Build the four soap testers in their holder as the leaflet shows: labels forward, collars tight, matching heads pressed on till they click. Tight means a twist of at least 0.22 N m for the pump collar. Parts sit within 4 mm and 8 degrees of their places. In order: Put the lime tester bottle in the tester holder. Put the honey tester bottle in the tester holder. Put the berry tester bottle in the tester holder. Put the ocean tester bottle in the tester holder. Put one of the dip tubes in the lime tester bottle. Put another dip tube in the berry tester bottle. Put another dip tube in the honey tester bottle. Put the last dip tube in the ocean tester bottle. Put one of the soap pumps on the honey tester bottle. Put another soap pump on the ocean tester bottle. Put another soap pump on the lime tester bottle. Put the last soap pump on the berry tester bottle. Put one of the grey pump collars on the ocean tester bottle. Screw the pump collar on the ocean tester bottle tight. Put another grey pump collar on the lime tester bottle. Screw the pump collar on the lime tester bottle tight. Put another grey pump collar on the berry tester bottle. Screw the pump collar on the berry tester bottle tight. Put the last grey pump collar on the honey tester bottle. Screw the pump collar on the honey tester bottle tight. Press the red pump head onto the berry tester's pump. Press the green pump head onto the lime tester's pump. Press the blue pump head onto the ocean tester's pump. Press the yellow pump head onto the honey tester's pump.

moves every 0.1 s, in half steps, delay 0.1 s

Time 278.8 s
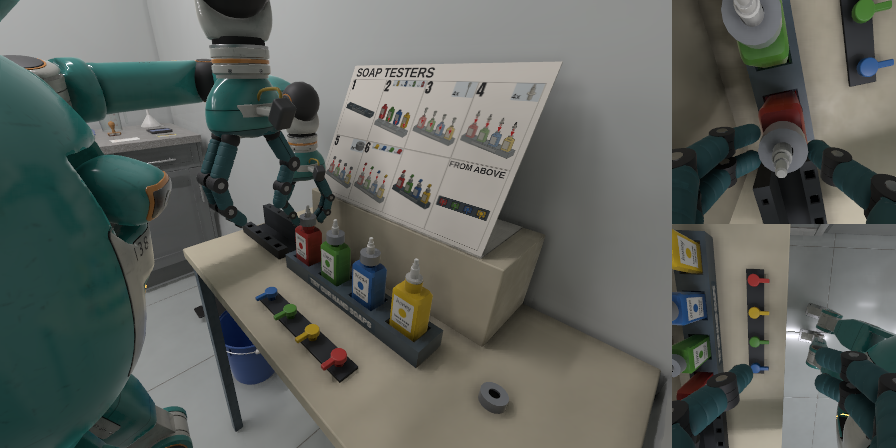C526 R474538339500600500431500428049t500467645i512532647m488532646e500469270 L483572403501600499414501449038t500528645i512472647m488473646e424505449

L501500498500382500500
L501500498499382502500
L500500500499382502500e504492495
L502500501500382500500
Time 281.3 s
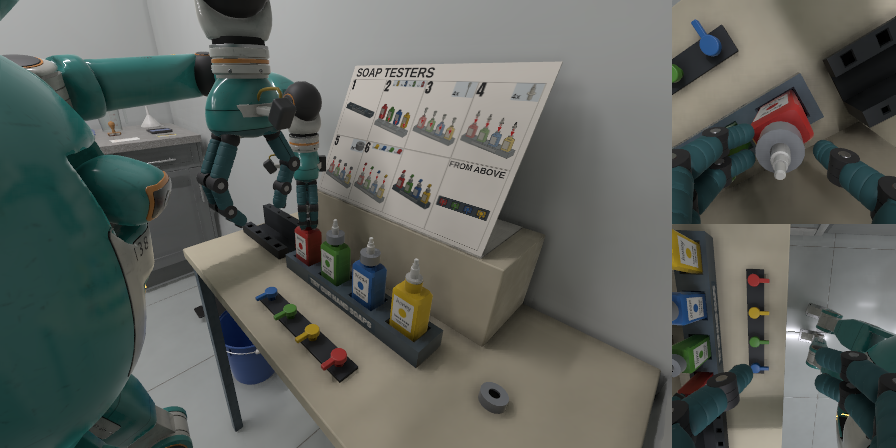C526 R474538339500600500431500428049t500467645i512532647m488532646e500469270 L484572403500600500487500599044t500531645i512470647m488471647e426502448

Lt500495500i500505500m500506500
Lt500495500i500505500m500506500
Lt500495500i500505500m500506500
Lt500495500i500505500m500506500
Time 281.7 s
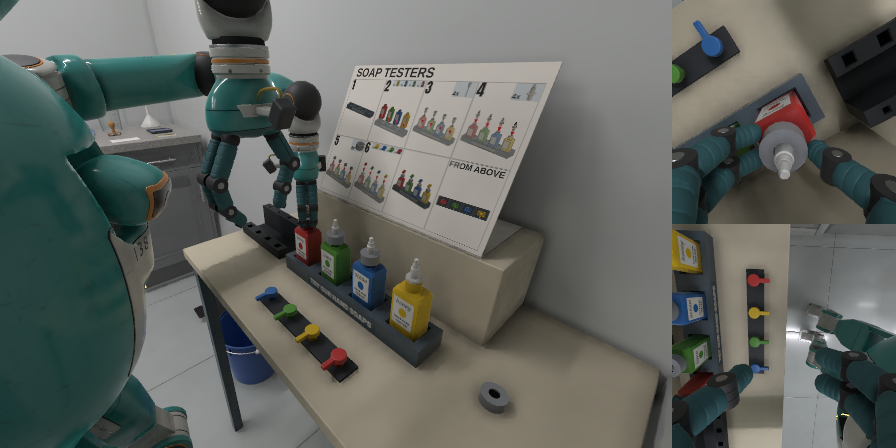C526 R474538339500600500431500428049t500467645i512532647m488532646e500469270 L483572402500600500487500599032t500525645i512475647m488477647e426502447

L500500500500508500500t500501500i500505500m500501499
L500500500500548500500t500491497i500507498m500508497
L500502500500592500500t500481492i500513495m500515494
L500502500500614500500t500476490i500515494m500517494
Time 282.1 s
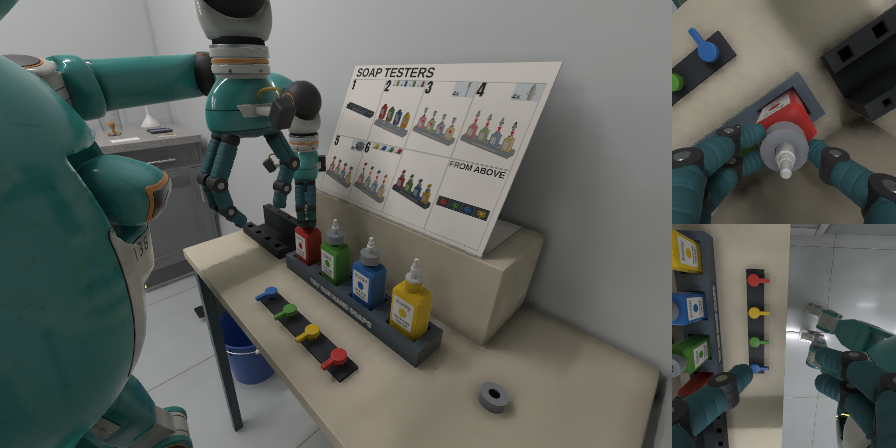C526 R474538339500600500431500428049t500467645i512532647m488532646e500469270 L484572402500600500503500600029t500525646i512478647m488479647e426502447

L500500500500618500500t500481493i500512496m500514495e500498500
L500500500500618500500t500480493i500514496m500516495
L501500498500618500500t500478491i500516494m500518493
L501500498500618500500t500476490i500518494m500520493
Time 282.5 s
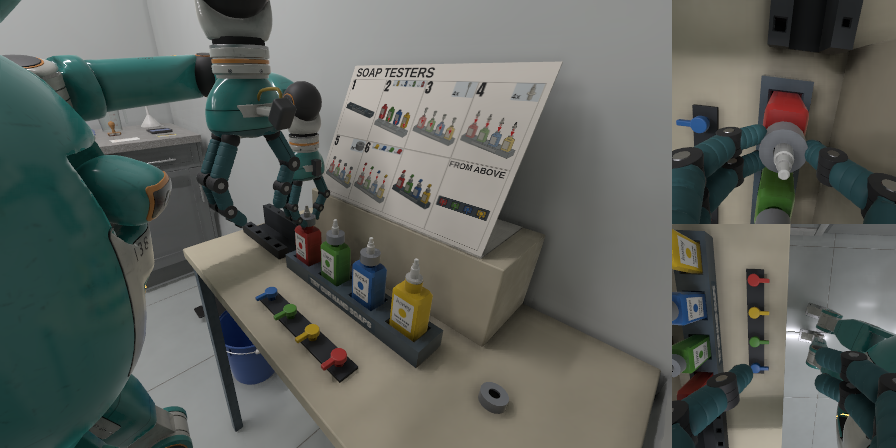C526 R474538339500600500431500428049t500467645i512532647m488532646e500469270 L484572402500600500579500562026t500523645i512479646m488480646e426502448

L501500498500618500500
L500500500498618499500
L500500500500618497500
L500500500501618498500
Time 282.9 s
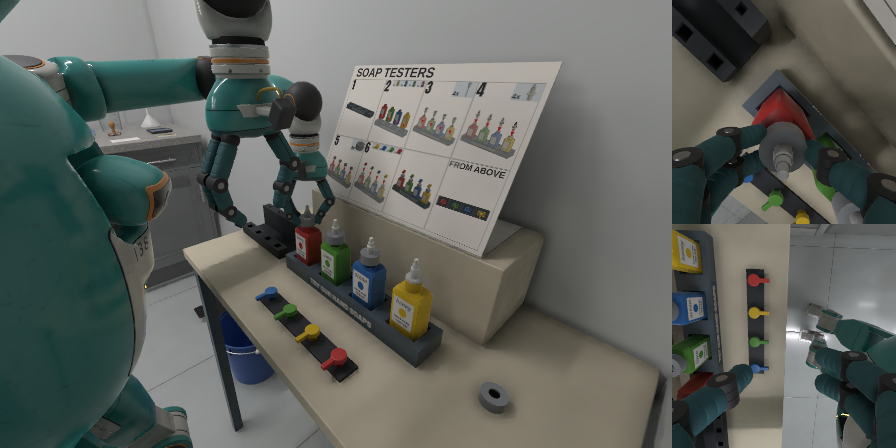C526 R474538339500600500431500428049t500467645i512532647m488532646e500469270 L484572402499600500597501477026t500522645i512479646m488480646e426504448

L500500500500618500500e501496498
L500500497500618500500
L498500499500618500500
L498500499498618499500
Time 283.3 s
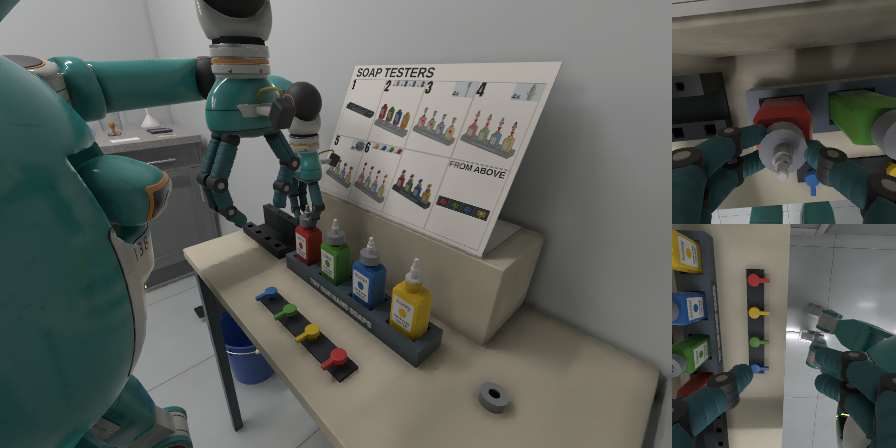C526 R474538339500600500431500428049t500467645i512532647m488532646e500469270 L484572402500600500543501410026t500522645i512479646m488480646e426504448

L500500500498618499500
L500500500500618500500
L498500499500618500500
L498500499500618500500
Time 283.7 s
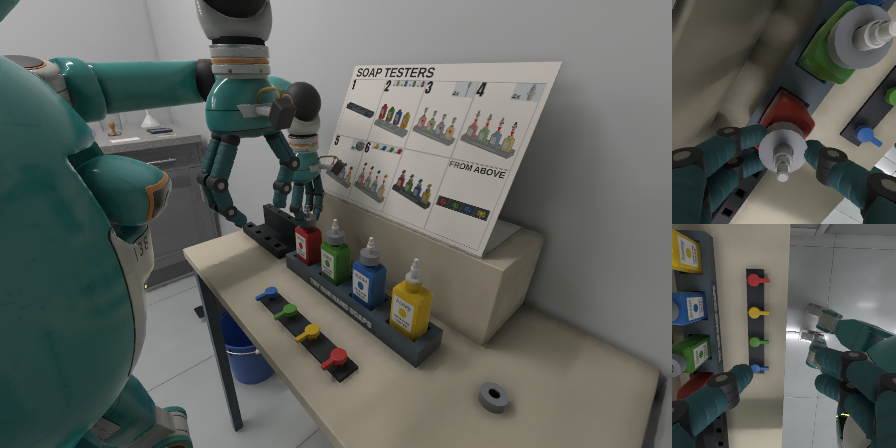C526 R474538339500600500431500428049t500467645i512532647m488532646e500469270 L483572402500600501457500410026t500522645i512479646m488480646e426505448

L499500502500610500500e499496502
L499500502500568500500
hold
L500500500499504502500t500481493i500514495m500515495
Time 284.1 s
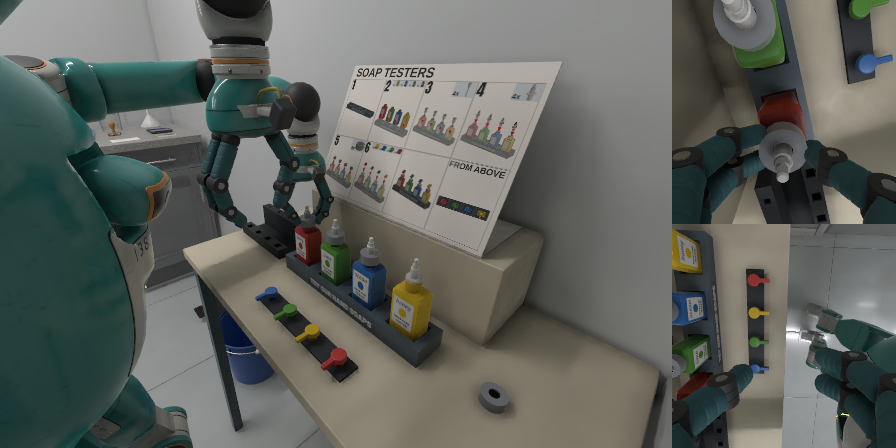C526 R474538339500600500431500428049t500467645i512532647m488532646e500469270 L483572402500600501408500462026t500522645i512479646m488480646e425505448

Lt500483494i500512496m500513496
hold
Lt500487496i500509497m500510497
Lt500495499i500503499m500504499
L500500500500502500500t500501500i500499500m500499500
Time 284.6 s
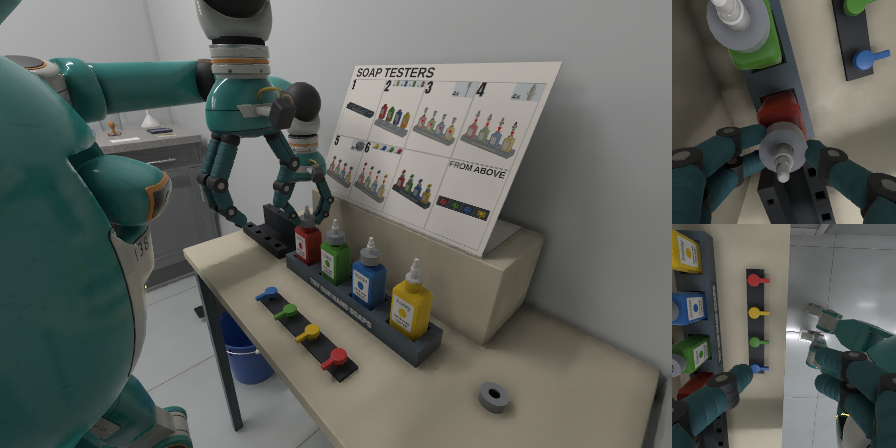C526 R474538339500600500431500428049t500467645i512532647m488532646e500469270 L483572402500600500407500464027t500523645i512479646m488480646e426505448

Lt500502500i500498500m500498500
Lt500503500i500497500m500497500
L500500500500502500500t500504500i500496500m500496500
L500500500500494500500t500509500i500490500m500488500
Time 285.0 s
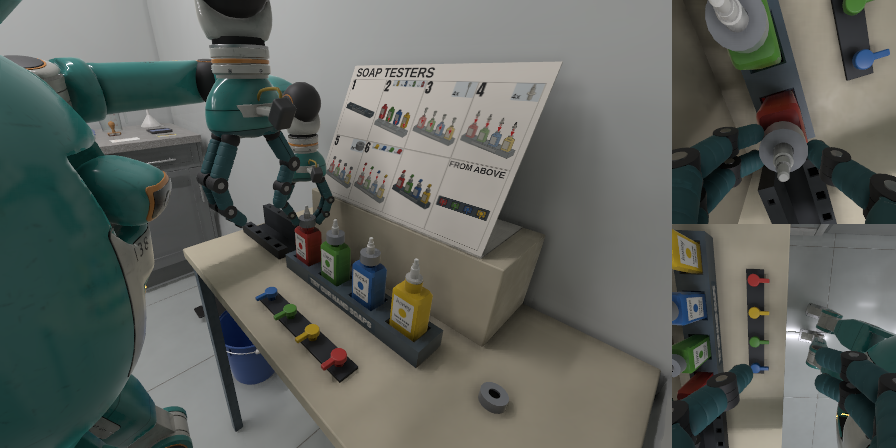C526 R474538339500600500431500428049t500467645i512532647m488532646e500469270 L483572402500600500407500464032t500525645i512476646m488477647e426505448

L500500500500452500500t500507500i500492500m500490500
L501500498500406500500m500493500
L501500498500386500500
L501500498500384500500
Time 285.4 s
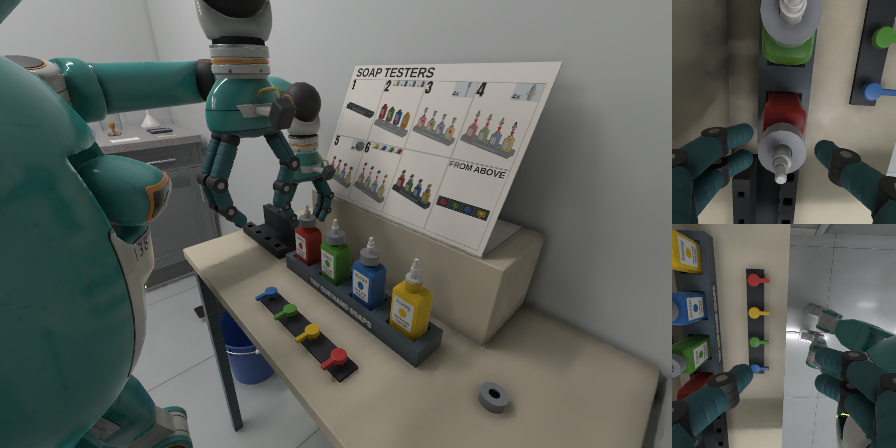C526 R474538339500600500431500428049t500467645i512532647m488532646e500469270 L483572402500600500433500426049t500533645i512468647m488467647e426505448

L500500500500382500500
L500500500500382500500
L500500500500382500500e500492497
L503500500500382500500
